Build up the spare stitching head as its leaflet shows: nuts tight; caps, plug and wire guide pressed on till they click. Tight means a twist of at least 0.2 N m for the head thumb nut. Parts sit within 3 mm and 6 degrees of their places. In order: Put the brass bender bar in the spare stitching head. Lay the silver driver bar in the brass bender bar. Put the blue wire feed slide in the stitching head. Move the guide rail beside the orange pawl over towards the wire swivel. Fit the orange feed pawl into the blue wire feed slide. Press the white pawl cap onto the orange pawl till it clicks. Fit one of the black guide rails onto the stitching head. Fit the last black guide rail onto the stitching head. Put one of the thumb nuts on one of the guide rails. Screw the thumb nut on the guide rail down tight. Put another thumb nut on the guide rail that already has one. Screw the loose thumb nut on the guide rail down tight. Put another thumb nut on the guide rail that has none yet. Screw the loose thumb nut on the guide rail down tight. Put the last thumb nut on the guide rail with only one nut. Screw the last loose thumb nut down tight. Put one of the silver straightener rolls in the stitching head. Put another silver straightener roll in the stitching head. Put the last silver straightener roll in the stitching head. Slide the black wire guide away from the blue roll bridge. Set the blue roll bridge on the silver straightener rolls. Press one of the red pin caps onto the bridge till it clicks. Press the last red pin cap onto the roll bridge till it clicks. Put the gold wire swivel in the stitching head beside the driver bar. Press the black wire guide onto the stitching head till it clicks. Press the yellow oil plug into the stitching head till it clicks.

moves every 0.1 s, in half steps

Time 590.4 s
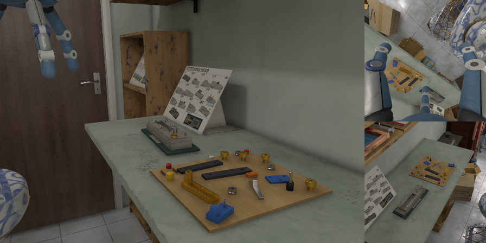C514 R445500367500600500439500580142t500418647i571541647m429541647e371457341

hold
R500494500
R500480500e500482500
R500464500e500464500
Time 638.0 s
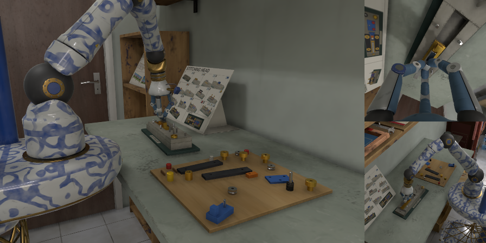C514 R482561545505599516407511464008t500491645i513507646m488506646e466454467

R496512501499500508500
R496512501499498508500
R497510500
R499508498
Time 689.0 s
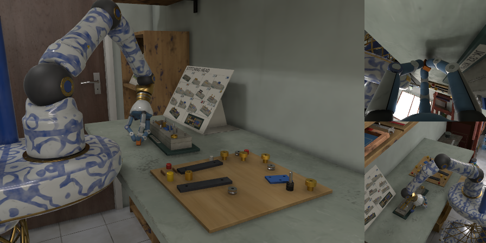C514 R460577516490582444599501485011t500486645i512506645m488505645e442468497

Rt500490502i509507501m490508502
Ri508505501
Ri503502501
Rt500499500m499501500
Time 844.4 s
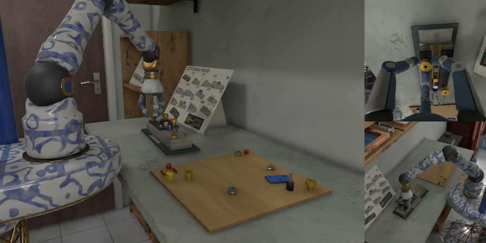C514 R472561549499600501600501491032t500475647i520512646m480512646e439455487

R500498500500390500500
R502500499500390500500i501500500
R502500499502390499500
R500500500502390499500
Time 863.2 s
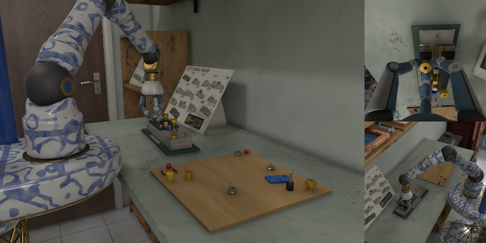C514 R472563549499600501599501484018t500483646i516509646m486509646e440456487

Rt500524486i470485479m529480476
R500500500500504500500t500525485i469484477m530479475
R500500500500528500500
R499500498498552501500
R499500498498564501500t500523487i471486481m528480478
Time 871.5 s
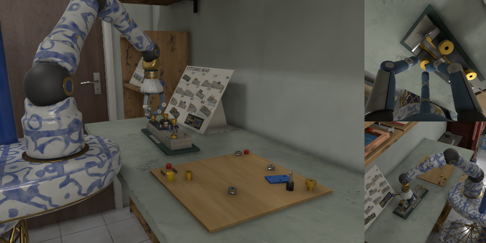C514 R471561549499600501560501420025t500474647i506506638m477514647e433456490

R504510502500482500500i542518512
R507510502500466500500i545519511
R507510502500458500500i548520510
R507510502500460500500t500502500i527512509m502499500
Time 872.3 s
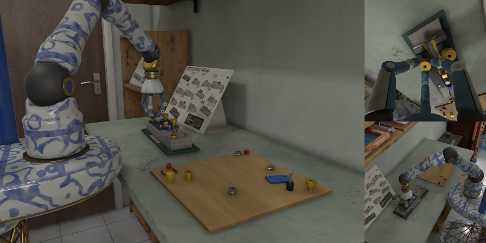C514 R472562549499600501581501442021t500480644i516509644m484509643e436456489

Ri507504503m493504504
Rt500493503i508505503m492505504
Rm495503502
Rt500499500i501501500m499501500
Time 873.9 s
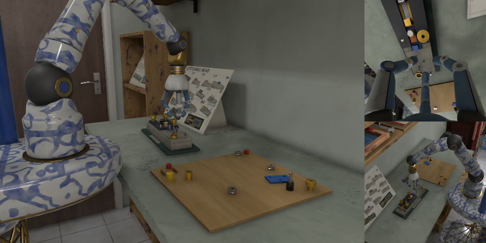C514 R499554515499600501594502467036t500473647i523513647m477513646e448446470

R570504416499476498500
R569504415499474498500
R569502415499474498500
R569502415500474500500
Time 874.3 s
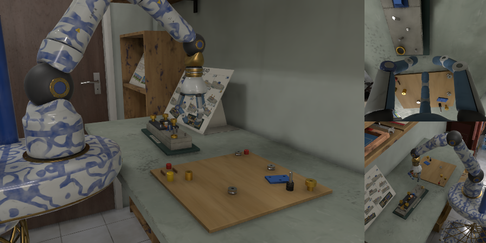C514 R514555497499600501599501485036t500473647i523513647m477513646e455446464

R569504415500474500500
R569504415499472498500
R568502417499472498500
R567502416499472498500
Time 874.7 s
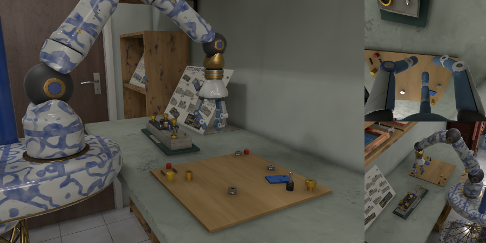C514 R529556479499600501600501506036t500473647i523513647m477513646e464448457

R569502415499474498500
R569502415499474498500
R570502416499474498500
R570502416499474498500
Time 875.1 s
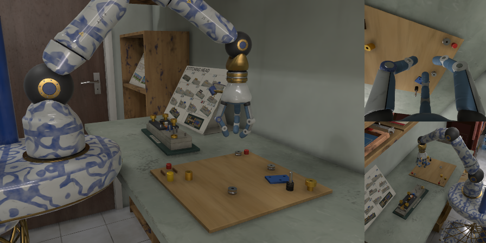C514 R544556461499600500597501525036t500473647i523513647m477513646e474452450

R569502415500474500500
R569502415500476500500
R569504415499478498500
R569504415499478498500
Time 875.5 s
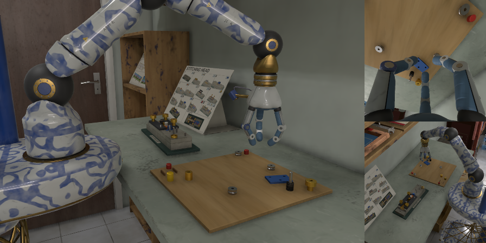C514 R558557442499600500591501542036t500473647i523513647m477513646e484460441

R570502416500478497500
R569504415500480497500
R567510416499482498500
R560522426499484498500
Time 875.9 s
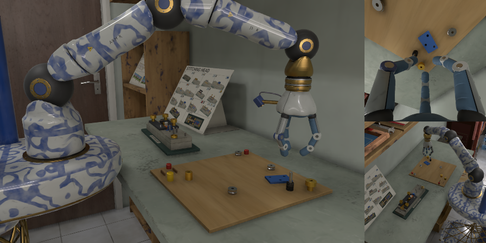C514 R573558424499600501583501556036t500473647i523513647m477513646e495474431

R549534442499488498500
R528536467499492498500
R512534489
R503524500500498497500
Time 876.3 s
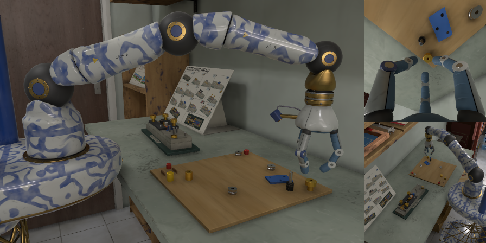C514 R580565416499600500579501561036t500473647i523513647m477513646e500487426

R501516502
hold
hold
hold
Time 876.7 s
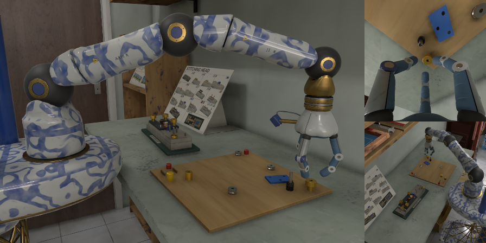C514 R580567416500600501579500562036t500473647i523513647m477513646e501487425

R501504502
R504508505
R506510505
R506510505
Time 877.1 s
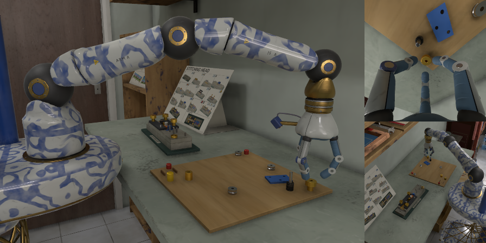C514 R581569417500600500579500562036t500473647i523513647m477513646e501489426

R502518503501500502500
R501524502
R502522499500500500500
R500516500t500503500i498499500m501499500
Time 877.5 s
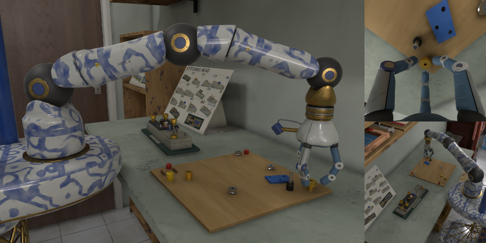C514 R581574417499600501579500562036t500473647i523513647m477513646e502492426

R498510501t500505500i496497500m503498500
R500506500t500505500
R500504500t500505500i496497500m503498500
Rt500505500i496498500m504498500
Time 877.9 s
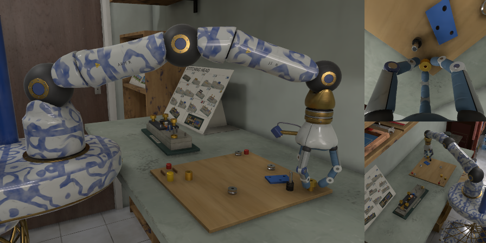C514 R581575417499600501579500562027t500480647i518510647m480511646e502493426

Rt500505500i496498500
Rt500501500i495498500m504498501
Ri500500499
Rt500505498i495497497m503498498
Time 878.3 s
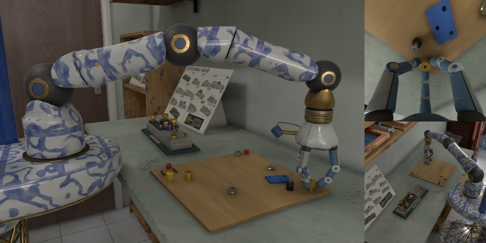C514 R581575417499600501579500562023t500481647i517510647m483510648e502493426

Rt500511495i489493494m510494494
Rt500515493i484490491m514492491
Rt500511495i488492494m511493494
R500498500
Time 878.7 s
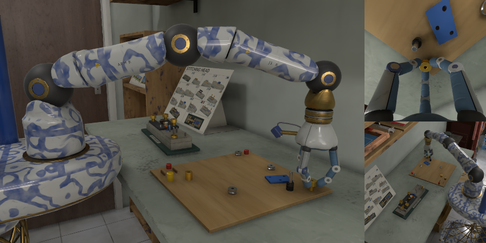C514 R581575417499600501579500562020t500483646i516509646m484509646e502493426

hold
hold
R500490500
R500478500500498500500
R498460501500492500500
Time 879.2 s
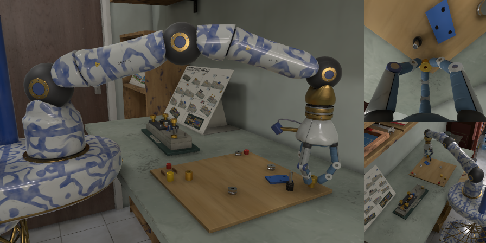C514 R581572417499600501578500563020t500483646i516509646m484509646e502492426

R494442505500484500500
R481426521500472500500t500511495i487491493m513493493
R462422540500460500500t500513494i485490492m514492492
R445440560500450500500t500514493i483489490m516491491
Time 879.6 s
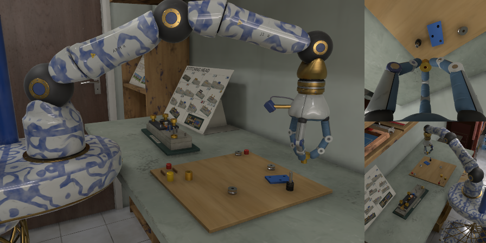C514 R576557423500600501561499579020t500483646i516509646m484509646e497479428

R433464571500444500500
R427484579500438503500
R425494580500436503500
R426498582501432502500
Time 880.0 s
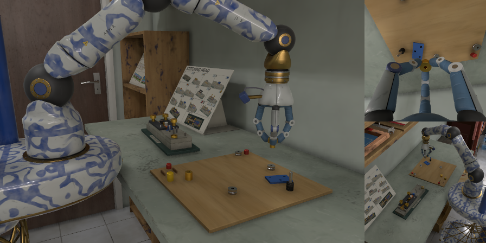C514 R561554440500600500520500598019t500483646i515509646m484509646e486461433

R426498582500430500500e453452524
R426498582500428500500e456458525
R426498582500426503500
R427498579500426503500
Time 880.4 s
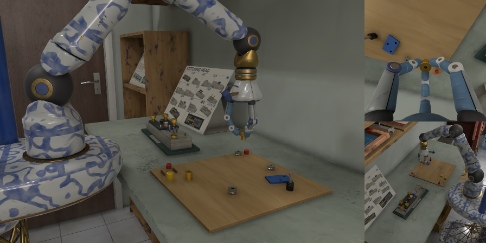C514 R545554457500600500466500594019t500483646i515509646m484509646e476452438

R428498581501426502500
R428496581501424502500
R428498581500422500500
R428498581500424500500
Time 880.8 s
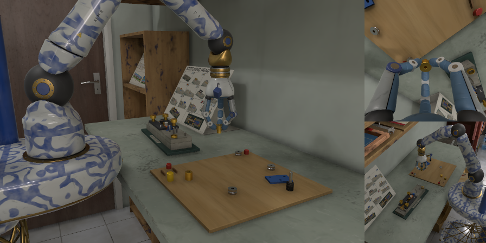C514 R529553475500600500421500561019t500483646i515509646m484509646e469447441

R425498580500424503500
R428498581501426502500
R428498581500428500500
R427498579500430500500
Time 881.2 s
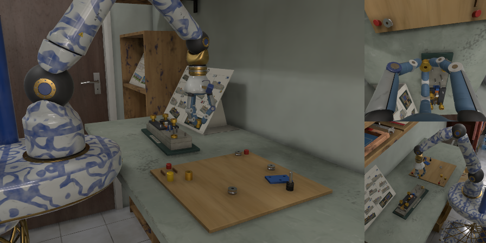C514 R513553492500600500401500511019t500483646i515509646m484509646e465444444

R426498582500432500500
R428498581501434502500
R428498581501438502500
R428498581500442500500
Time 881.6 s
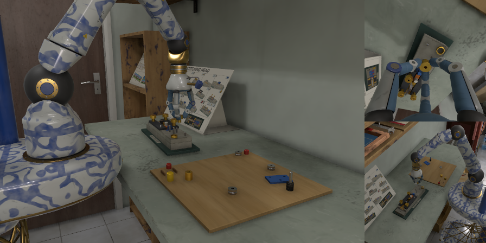C514 R498553509500600500407500464019t500483646i515509646m484509646e463445449

R428498581500446500500
R433502574501454502500
R444506562501464502500
R460510544501476502500
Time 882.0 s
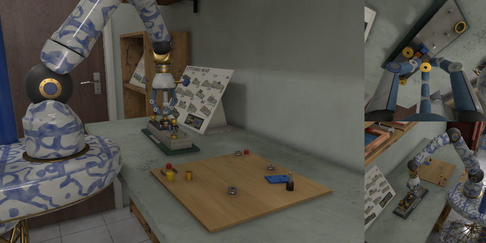C514 R484554524499600500423499437019t500483646i515509646m484509646e463447457

R476512528502486499500
R488514511502494499500
R497512502
Ri484489491m516490491
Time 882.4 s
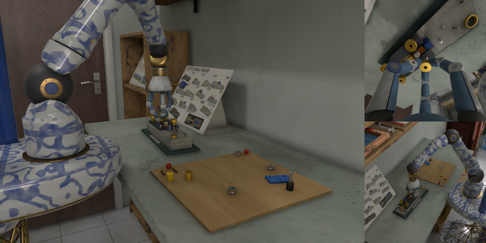C514 R482556527500600500425500433019t500483646i515509646m484509646e464449460

hold
hold
R499504498
R498510497500500503500
R496512498498502504500
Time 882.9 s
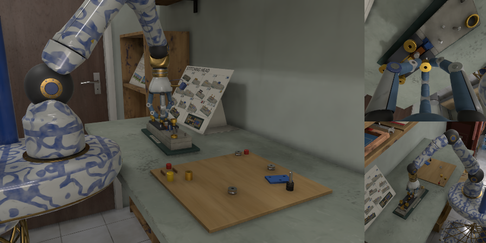C514 R482557526499600500425500433019t500483646i516509646m484509646e464449460

R496512498
R497510500
R499508498
R502508499
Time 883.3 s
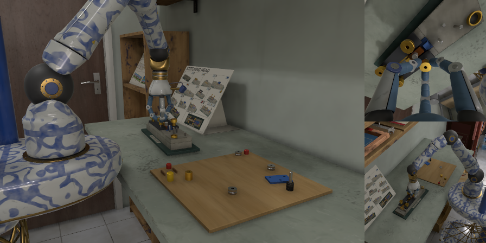C514 R481560526498600500425498434019t500483646i516509646m484509646e465450461

R502508499
R500506500
hold
hold
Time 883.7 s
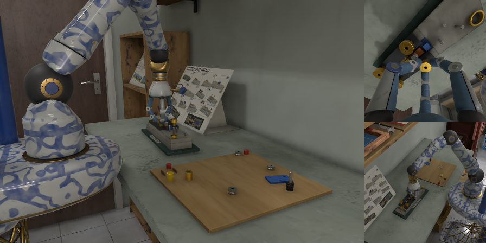C514 R481561526498600500425498434019t500483646i515509646m484509646e466451461

R500502500500546500500t500514493i483488490m517489489
R500502500500592500500
R500500500500612500500
R500500500498614501500i482489490m516489490
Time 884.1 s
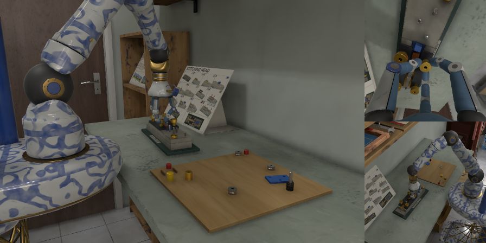C514 R481561526498600500400498492019t500483646i516508646m484509645e462449463

R500500500498614501500
R500500500499612498500
R500500500499612498500
R500500500498612501500
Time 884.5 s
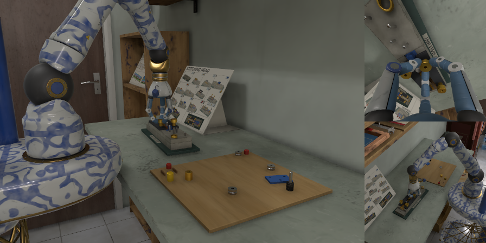C514 R481561526498600500427499568019t500483646i516508646m484509645e456448467

R500500500498612501500
R500500500499612498500e470496520
R498500501499614498500
R500500503500614500500
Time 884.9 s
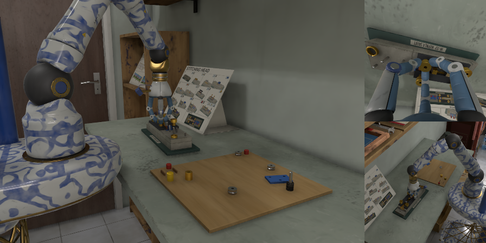C514 R481561526498600499501501600019t500483646i516508646m484509645e451447470

R501500502500612500500
R500500500498612501500
R500500500497612500500
R500500500497612500500
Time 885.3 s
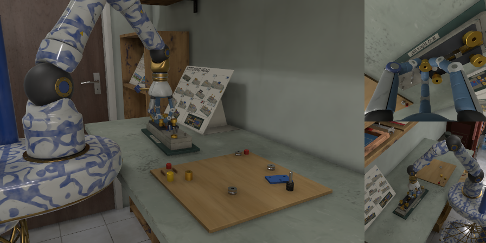C514 R481561526498600499575502567019t500483646i516508646m484509645e446447473

R500500500499612498500
R500502500499612498500
R500502500499612498500
R500500500498612501500
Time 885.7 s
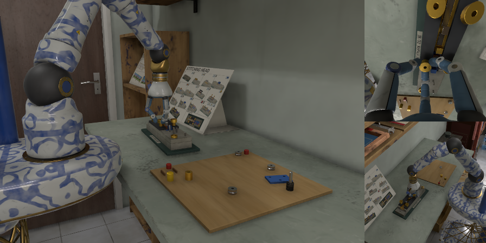C514 R481561526498600500599502490019t500483646i516508646m484509645e442447476

R499500498498612501500e471506521
R499502498497612500500
R497502500497612500500
R499502498497614500500
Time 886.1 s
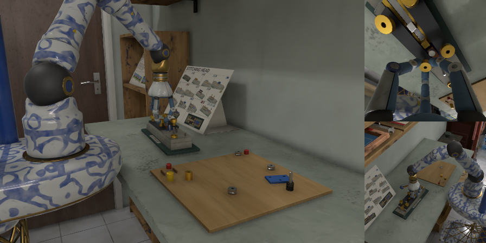C514 R482561526498600500559501420019t500483646i516508646m484509645e436449480

R497502500497612500500t500515493i482490490m515488491
R497502500497604500500
R497502500498566501500
R497502500498524501500
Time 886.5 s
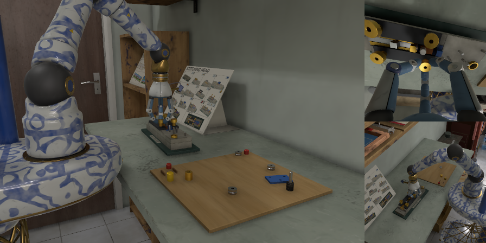C514 R482561526498600500503500400019t500483646i516508646m484509645e431450483

hold
hold
R499502498500496500500t500512495i486492493m512491493
R499500498500492500500t500504499i495497498m504497498
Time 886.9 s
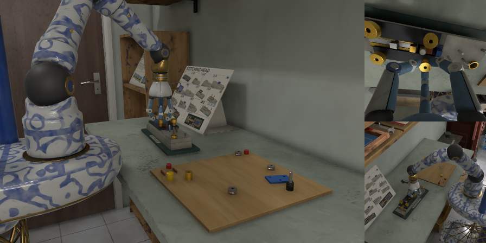C514 R482561526498600500504500400019t500482646i515509646m484508645e431450484

R500500500500488500500t500499500i501500500m500501500
R500500500500478500500i501501500m499501500
R500500500500444500500t500498500i502501500m499501500
R500500500501408502500t500498500i502500500m498501500
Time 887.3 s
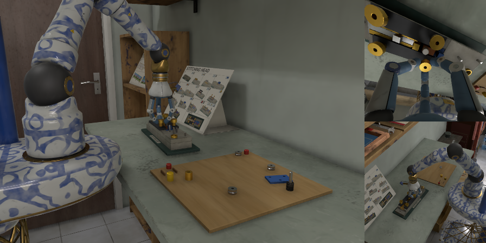C514 R482561526498600499533500406025t500480647i518510647m482509646e433450483

R500500500501392502500t500496500i504501500m497502500
R502500499503390500500t500497499m497502499
R500498500503390500500t500497500i503502500m498502500
R500498500503388500500t500498500
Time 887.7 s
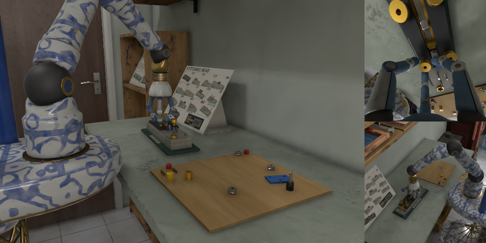C514 R482561526498600499591502460031t500477646i521511647m479512645e438448479

R500498500503388500500
R500498500503390500500m500501501
R500498500502390499500
R500500500500390500500m500500501
